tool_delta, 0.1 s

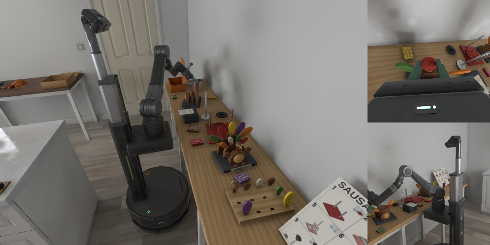R 94 564 1561, 73 55 -40, -15 -44 -88, 37. Base. Camera 744, -3 53 84, 100 5 0

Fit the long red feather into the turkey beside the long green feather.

R500500500500500500512 B500500500
